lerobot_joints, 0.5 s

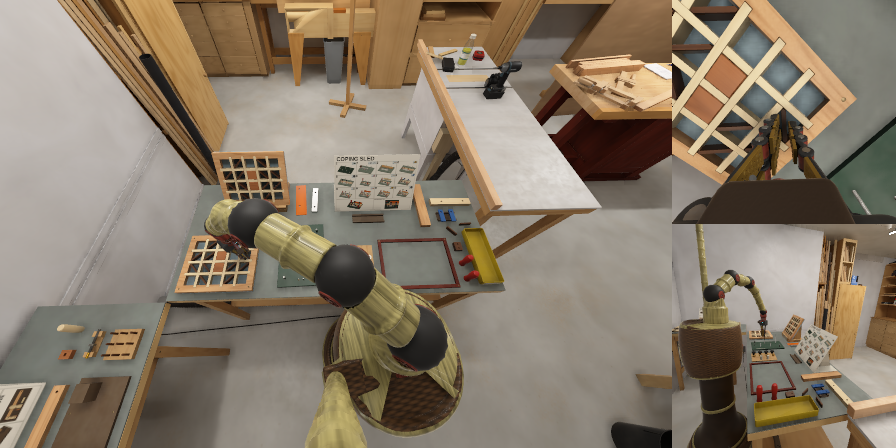R joints -46 55 27 57 -1 40 13, 533 516 898, 1 -1 -100, 57 -82 1, 14. Torso joints 416. Base. Camera 44 185 1890, 48 -11 -87, -22 -98 1
{"j1.pos": -46.1, "j2.pos": 54.8, "j3.pos": 27.1, "j4.pos": 57.1, "j5.pos": -1.3, "j6.pos": 40.4, "j7.pos": 12.6, "grip.pos": 11, "t1.pos": 416.3, "forward.pos": 0.0, "left.pos": 0.0, "turn_left.pos": 0.0}

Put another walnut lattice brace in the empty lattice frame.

{"j1.pos": -44.8, "j2.pos": 49.4, "j3.pos": 28.9, "j4.pos": 61.8, "j5.pos": -1.3, "j6.pos": 39.4, "j7.pos": 11.3, "grip.pos": 13, "t1.pos": 416.3, "forward.pos": 0.0, "left.pos": 0.2, "turn_left.pos": 0.0}
